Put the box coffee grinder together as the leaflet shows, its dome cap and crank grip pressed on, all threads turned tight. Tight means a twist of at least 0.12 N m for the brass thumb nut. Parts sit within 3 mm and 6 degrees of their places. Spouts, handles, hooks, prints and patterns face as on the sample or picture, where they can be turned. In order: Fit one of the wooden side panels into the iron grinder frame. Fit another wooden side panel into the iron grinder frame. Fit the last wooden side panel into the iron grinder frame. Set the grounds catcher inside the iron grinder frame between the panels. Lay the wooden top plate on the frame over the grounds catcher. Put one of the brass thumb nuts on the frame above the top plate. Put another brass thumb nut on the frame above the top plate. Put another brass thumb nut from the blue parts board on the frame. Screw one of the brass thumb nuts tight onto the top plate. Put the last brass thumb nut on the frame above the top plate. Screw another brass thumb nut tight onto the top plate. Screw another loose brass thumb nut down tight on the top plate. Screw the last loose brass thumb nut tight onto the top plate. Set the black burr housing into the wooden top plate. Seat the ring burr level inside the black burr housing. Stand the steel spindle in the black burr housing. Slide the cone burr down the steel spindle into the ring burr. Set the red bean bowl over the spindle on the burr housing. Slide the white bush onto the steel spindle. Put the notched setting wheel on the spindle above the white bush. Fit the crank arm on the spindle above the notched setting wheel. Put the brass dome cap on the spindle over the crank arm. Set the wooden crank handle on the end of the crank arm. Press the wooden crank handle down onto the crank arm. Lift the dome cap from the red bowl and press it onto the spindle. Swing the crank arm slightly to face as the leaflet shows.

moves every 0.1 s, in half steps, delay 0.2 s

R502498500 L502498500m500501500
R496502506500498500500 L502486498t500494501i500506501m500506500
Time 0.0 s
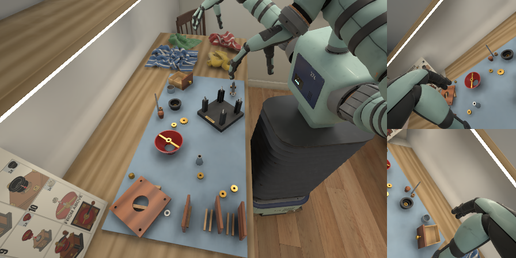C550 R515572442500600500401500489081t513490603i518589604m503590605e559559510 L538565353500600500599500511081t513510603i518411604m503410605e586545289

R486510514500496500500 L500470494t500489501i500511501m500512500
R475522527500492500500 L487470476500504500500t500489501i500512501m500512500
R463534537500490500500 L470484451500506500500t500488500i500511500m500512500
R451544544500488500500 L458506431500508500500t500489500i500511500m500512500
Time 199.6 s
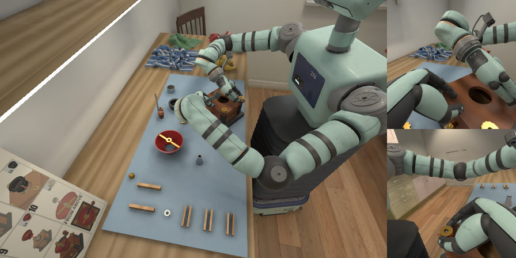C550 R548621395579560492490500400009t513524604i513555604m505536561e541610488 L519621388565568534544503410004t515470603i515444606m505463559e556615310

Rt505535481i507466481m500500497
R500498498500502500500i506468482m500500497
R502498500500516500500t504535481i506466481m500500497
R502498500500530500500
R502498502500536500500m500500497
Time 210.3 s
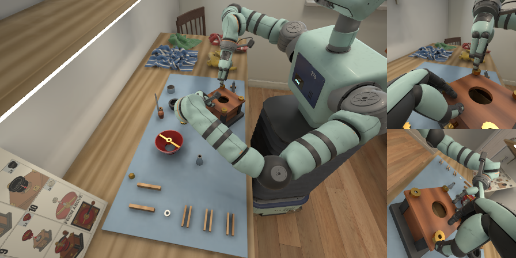C550 R532613413501600498458498409021t513516605i513563606m505536562e549582507 L519621388565568534544503410004t515470603i515444605m505463559e556615310

R502500496t500501500i500499500
R502510496502498500500t500504499i500496499
R504522496504498500500t501509498i501491498m500500498
R502526498t500503500i500497500m500500499
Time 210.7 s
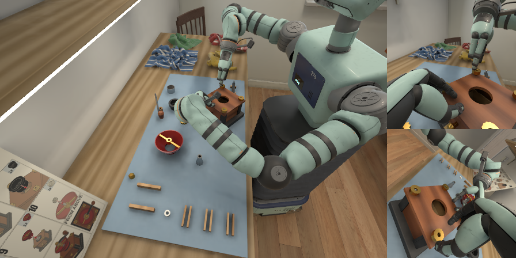C550 R531614413499600499459498409020t513516605i513562606m505536562e549582507 L519621388565568534544503410004t515470603i515444605m505463559e556615310

R500522496t500498501i500502501m500500501
R500512492t499496501i499504501m500500501
R498502486
R503498480500494500500
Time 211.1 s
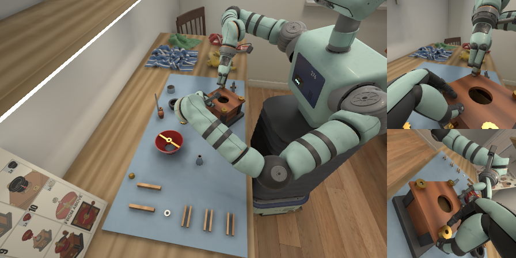C550 R531619413499600500459500409014t513520604i513558605m505536562e549585507 L519621388565568534544503410004t515470603i515444605m505463559e556615310

R511498478500486500500
R511498476500484500500
R507498474500484500500t502504500
R501498472500484500500t501506500
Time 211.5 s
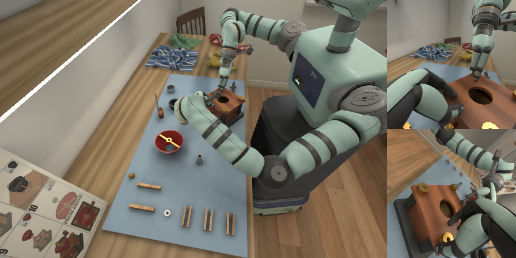C550 R532619410499600500464500407021t511514605i513561605m505536562e547586504 L519621388565568534544503410004t515470603i515445605m505463559e556615310

R495498472500484500500t500507499
R485498478500484500500t499508499
R478498487500484500500
R476500499500484500500t496503499
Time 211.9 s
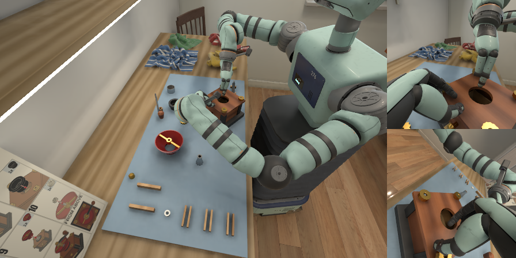C550 R532619405499600500477500403018t516517605i513561605m505536562e543587500 L519621388565568534544503410004t515470603i515444605m505463559e556615310

R480500511500484500500t497500500
R491498518500484502500t499497500
R501498520500484500500t500495501
R507498520500486500500
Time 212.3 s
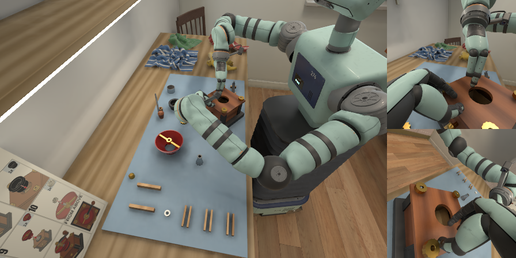C550 R528619405500600500488500401013t513523604i513561605m505536562e543590498 L519621388565568534544503410004t515470603i515444605m505463559e556615310

R513498518500488500500t501493501
R518500513t503494501
R522500507t504494501
R522498497t506497501
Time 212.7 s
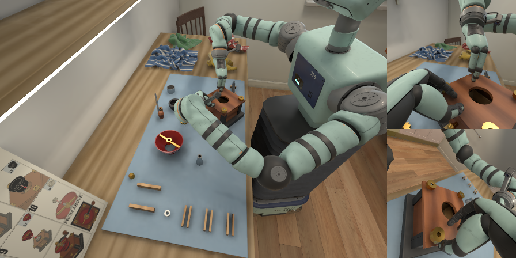C550 R529619410499600499499499400017t509519604i513561605m505536562e545591502 L519621388565568534544503410004t515470603i515445605m505463559e556615310

R520498489t505499500
R517498481t505501500
R513498478t504503500
R505498474t503505500
